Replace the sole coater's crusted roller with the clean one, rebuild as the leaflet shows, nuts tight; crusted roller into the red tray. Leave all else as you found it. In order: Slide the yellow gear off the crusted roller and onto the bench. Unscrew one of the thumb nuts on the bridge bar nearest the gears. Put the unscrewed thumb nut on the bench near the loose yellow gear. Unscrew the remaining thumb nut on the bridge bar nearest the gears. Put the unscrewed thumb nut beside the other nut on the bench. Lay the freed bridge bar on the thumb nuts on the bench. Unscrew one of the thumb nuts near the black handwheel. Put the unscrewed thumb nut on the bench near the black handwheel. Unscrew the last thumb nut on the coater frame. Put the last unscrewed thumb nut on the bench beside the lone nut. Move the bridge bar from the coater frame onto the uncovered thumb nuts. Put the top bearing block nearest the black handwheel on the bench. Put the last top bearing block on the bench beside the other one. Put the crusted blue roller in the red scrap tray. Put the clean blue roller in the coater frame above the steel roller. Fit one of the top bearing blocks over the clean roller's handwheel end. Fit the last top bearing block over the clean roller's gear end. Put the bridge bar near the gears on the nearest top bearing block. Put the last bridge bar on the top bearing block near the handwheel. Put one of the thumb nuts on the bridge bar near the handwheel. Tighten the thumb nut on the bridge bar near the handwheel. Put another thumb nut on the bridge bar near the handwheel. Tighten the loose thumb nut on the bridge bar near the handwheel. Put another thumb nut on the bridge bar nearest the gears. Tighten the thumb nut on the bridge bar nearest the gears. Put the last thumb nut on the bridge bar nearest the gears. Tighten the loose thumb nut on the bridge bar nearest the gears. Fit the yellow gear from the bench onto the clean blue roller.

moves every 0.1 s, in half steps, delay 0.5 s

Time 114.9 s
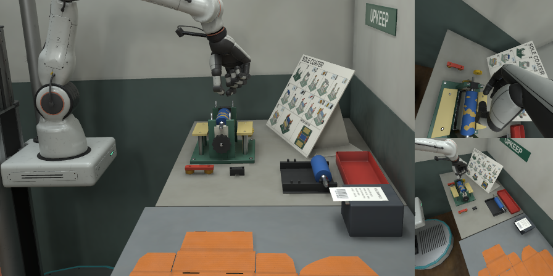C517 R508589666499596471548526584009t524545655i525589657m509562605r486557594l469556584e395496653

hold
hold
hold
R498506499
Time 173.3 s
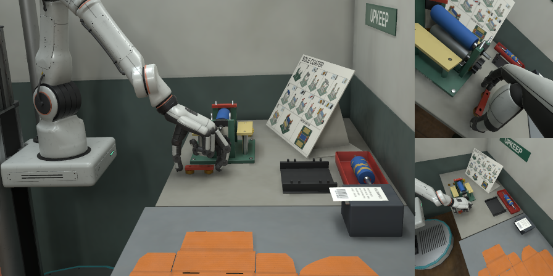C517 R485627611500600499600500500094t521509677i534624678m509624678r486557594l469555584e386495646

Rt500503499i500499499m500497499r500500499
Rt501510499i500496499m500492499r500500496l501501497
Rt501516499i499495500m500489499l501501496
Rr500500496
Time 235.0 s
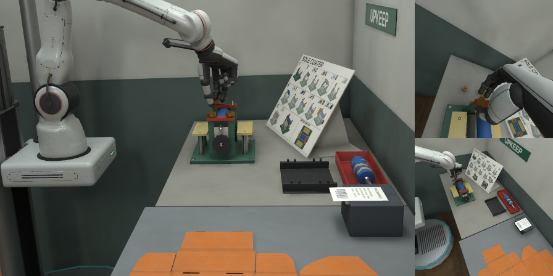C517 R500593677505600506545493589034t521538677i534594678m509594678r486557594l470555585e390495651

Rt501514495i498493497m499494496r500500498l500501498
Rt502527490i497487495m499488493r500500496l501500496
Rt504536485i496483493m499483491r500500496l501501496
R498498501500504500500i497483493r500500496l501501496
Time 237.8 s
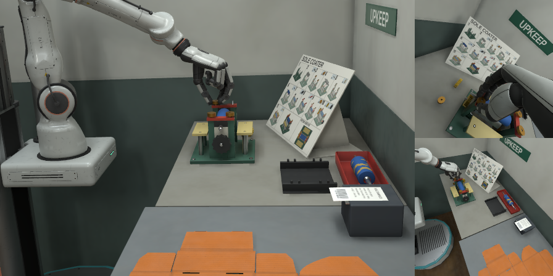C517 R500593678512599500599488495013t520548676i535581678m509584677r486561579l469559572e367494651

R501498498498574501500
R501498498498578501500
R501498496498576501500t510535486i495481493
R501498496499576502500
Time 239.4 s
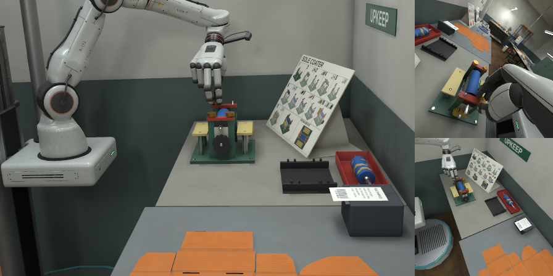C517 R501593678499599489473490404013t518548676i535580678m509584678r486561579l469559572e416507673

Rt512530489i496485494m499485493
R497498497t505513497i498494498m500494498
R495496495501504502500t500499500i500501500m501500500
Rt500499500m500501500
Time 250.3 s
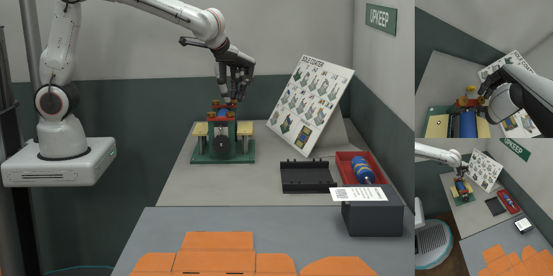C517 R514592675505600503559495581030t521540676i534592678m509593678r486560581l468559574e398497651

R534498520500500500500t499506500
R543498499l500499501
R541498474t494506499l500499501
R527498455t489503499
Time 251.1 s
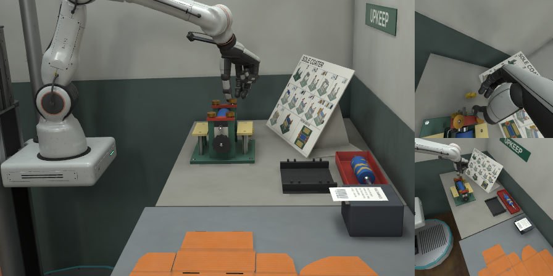C517 R519592686500600499560501580034t530539677i534594678m509594678r486557593l470556584e404499654

R462500521t504494501
R474500534t506497501
R496500540t507501500
R516500537t506505500
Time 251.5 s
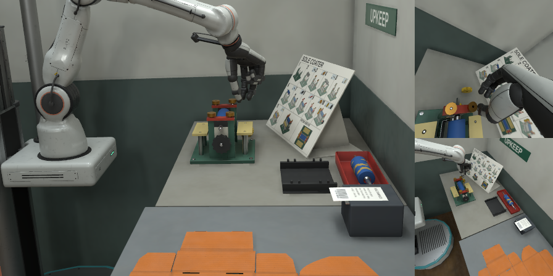C517 R521592678501600499559500581027t517546675i533594678m509595678r486557593l469555585e406499652

R537498521t503508499
R544498501t500509499
R539498477t495509498
R528498457t490507499
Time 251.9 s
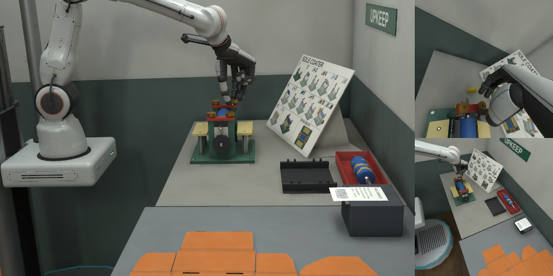C517 R514592681502600499559500581041t517532677i533594678m509595678r486557593l469555585e399497652

R505498449t487499500
R479500454t490492501
R460500476t494487502
R454500500t499487503
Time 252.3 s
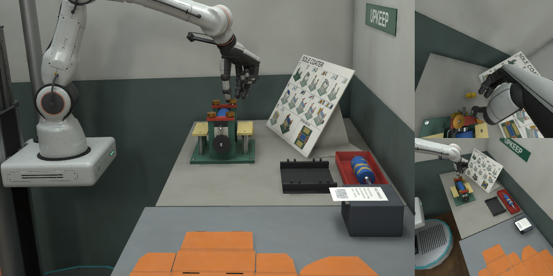C517 R519592686500600499559501580037t532536677i533594678m509595678r486557593l469555585e404499653

R462502519t503490502
R473502532t507495502
R496500540t507500501
R517498539t507505500
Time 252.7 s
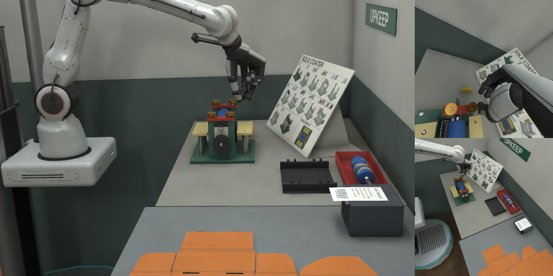C517 R521592678501600499559500581024t518549674i533594678m509595678r486557593l469555585e406499652

R535498522t503507499
R544498501t500511498
R539498475t495511498
R528496457t490508499
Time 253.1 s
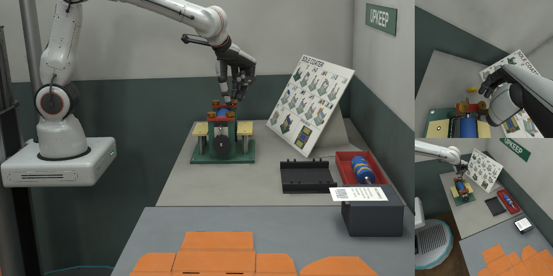C517 R514592680502600499559500581042t516531677i533594678m509595678r486557593l469555585e399497652

R505496449t487500500
R480500456t489493501
R462500473t492487502
R455500494t498486503
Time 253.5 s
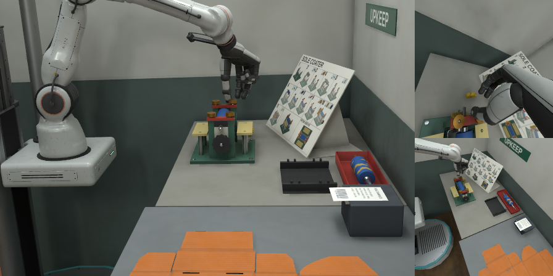C517 R519592686500600499560501580039t532534677i533594678m509595678r486557593l469555585e405499653

R461502494t502488502
R474502488t506493502
R491498488t505499500
R497498495t504503500
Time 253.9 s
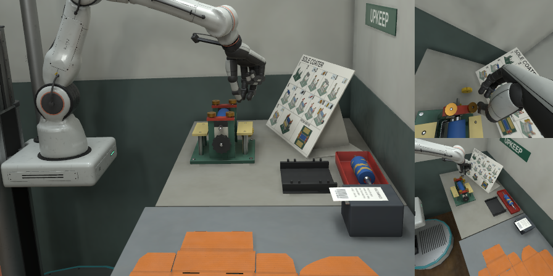C517 R521592678501600499559500580023t519550674i533594678m509595678r486557593l469555585e406500652

hold
Rt501503500
R497498503t501502500
R494498524
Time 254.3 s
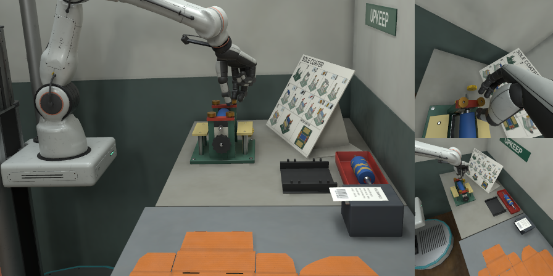C517 R514592676502600499559500581038t517535677i533594678m509595678r486557593l469555585e399497651

R495498545
R507498548
R519498540
R534498520t499505499
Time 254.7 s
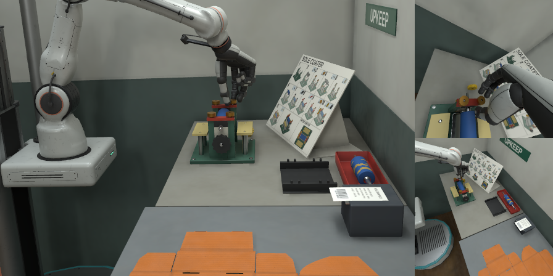C517 R514592675501600499559500581035t521538677i533594678m509595678r486557593l469555585e399497651

R543498499
R539496475t494506498
R527496455501498498500t488503499
R501496450t490497500
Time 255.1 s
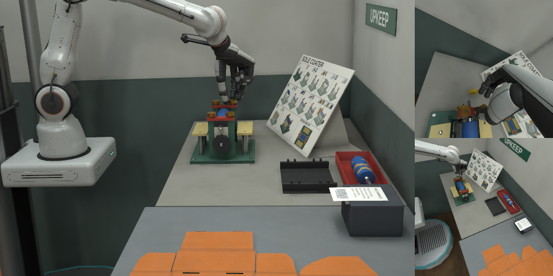C517 R514592683501600499559501581038t522535677i533594678m509595678r486557593l469555585e400497653

R478500456t492491502
R460500476t498490502
R456500499t501490502
R462500519t505492502
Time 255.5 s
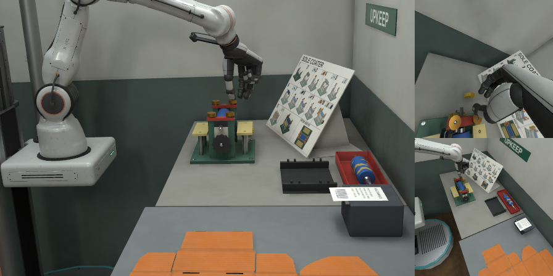C517 R521592685500600499559501580029t527544676i533594678m509595678r486557593l469555585e406500653

R472500526t507497501
R487500499t508501500
R497500468t506504500
R503500464t502504500
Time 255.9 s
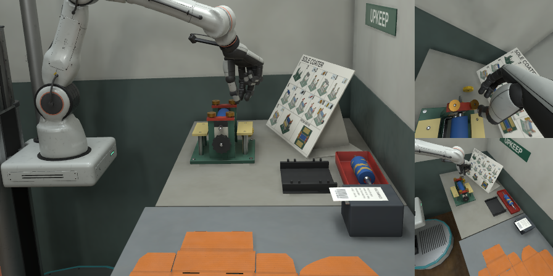C517 R519592677501600500559499581030t514543675i533594678m509595678r486557593l469555585e404499651

Rt500503500
hold
hold
hold
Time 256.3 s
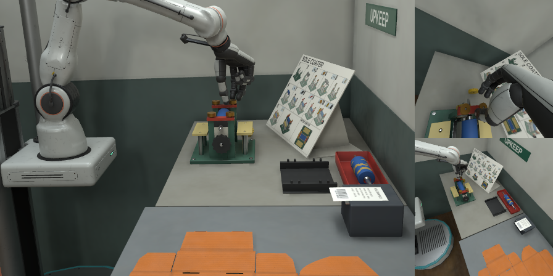C517 R513592680501600499559500581039t520534677i533594678m509595678r486557593l469555585e399497652

hold
R498498499500498500500
R498500499500496500500t499504499i500499500m500498500
R498500499500496500500t499509499i500493500m500492500
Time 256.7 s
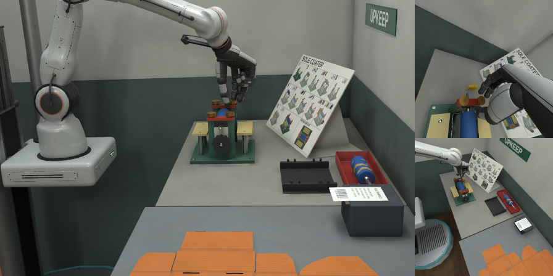C517 R514593675501600500559500581035t522538677i533594678m509595678r486557593l469555585e400498651

Rt500512500i500490500m500489500
Rt500510500i500489500m500488500
Rt500500499i500501500m500500499
Rt501513495i499496498m500496496r500500497l501501498
Rt503527489i498490495m499490493r500500496l501501496
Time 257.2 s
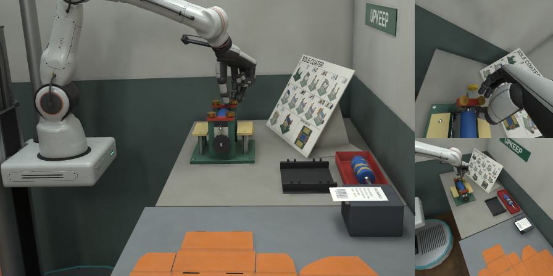C517 R514593675501600499558500582034t522539677i533594678m509594678r486557593l469555585e400498651

Rt504533487i497485494m499485493r500500496
R500496500500504500500t504531488r500500496l501501496
R500494500500528500500t504532488i497484495m500484494r500500496l501501497
R500494500499554498500m500485494r500501496l501501497
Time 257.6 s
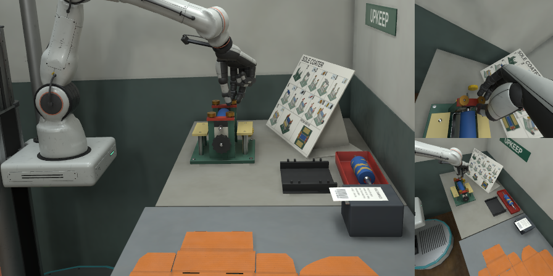C517 R514593676501600499557500582019t521546677i534586678m509586679r486557593l469555585e400498651

R498494501499558498500r500501496l500501497
R500496500499552498500r500501496l500501497
R500496500498550499500
R500496500497546497500r499501497l500501497
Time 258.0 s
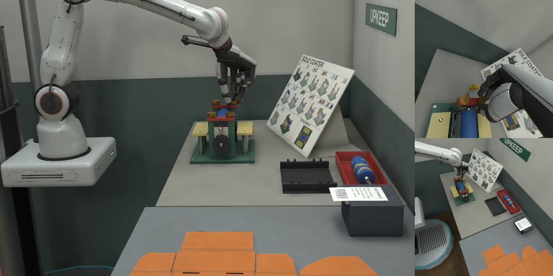C517 R514593675500600499558500582016t522548675i533586677m508585676r486557589l470556580e400498651

R500496500497542497500
R501494498499538498500
R501496498499538498500r500502498l500500499
R501496498498540499500
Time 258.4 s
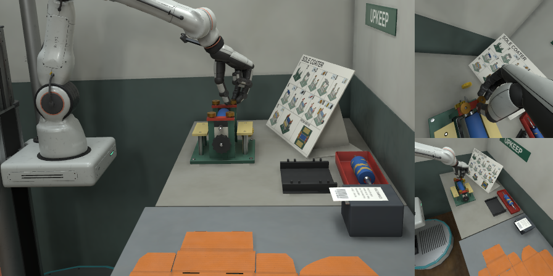C517 R514593676500600500585500553016t521548676i533585677m509585677r486558584l470558576e391495653

R501496498498540499500
R501496496498540499500
R501496496498542499500
R501496496498548501500
